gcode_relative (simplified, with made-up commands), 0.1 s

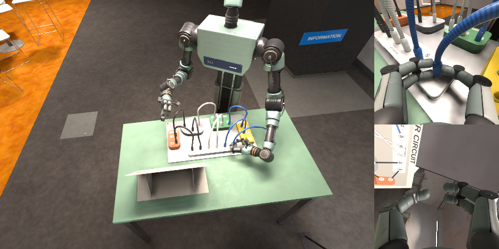R 531 -163 376, 90 44 -1, -17 36 92, 23, tips 0 -20 129, 12 19 131, -12 20 131. L 324 185 55, -25 -89 -37, -96 28 -3, 11, tips 0 15 129, 12 -13 129, -12 -12 130. Base. Camera 1088 278 1188, -54 -30 -78, -44 90 -4

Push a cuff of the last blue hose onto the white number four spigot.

T1 G91 G1 X0.6 Y0.2 Z-0.2
T2 G91 G1 X0.4 Y0.2 Z3.0 A0.0 B0.2 C-0.1 S0.0
